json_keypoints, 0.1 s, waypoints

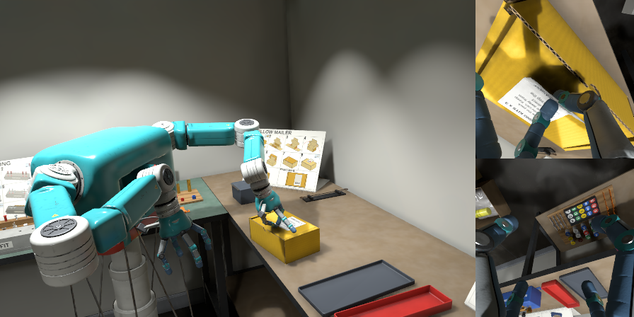R 342 -197 992, 26 3 -96, 59 79 19, 100, tips 0 -57 123, 57 0 123, 0 56 123, -56 0 124. L 483 175 920, 23 25 -94, -63 -70 -34, 0, tips 0 7 123, 100 0 105, 0 -4 120, -97 0 107. Base. Camera 755 -945 1461, -32 91 -26, 95 31 -8
{"right": {"points": [310.7, -201.1, 1108.0, 307.2, -244.2, 981.0, 377.4, -149.7, 1003.7], "thumb": [0.0, -57.1, 123.2], "index": [57.0, 0.0, 122.7], "middle": [0.0, 56.3, 123.4], "ring": [-56.2, 0.0, 123.6]}, "left": {"points": [455.7, 145.4, 1032.5, 476.6, 168.4, 916.2, 489.2, 182.3, 922.9], "thumb": [0.0, 6.9, 122.6], "index": [99.8, 0.0, 105.0], "middle": [0.0, -4.0, 119.6], "ring": [-97.0, 0.0, 107.2]}, "base": [0.0, 0.0, 0.000]}

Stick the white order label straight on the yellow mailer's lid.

{"right": {"points": [310.5, -201.6, 1107.3, 307.5, -245.2, 980.3, 378.0, -150.1, 1003.2], "thumb": [0.0, -56.9, 123.3], "index": [56.9, 0.0, 122.8], "middle": [0.0, 55.9, 123.4], "ring": [-56.5, 0.0, 123.6]}, "left": {"points": [475.1, 166.7, 1030.8, 476.7, 169.1, 910.4, 490.1, 183.7, 912.6], "thumb": [0.0, -0.6, 120.6], "index": [100.1, 0.0, 104.8], "middle": [0.0, 3.0, 116.8], "ring": [-97.6, 0.0, 106.4]}, "base": [-0.2, 0.0, 0.000]}
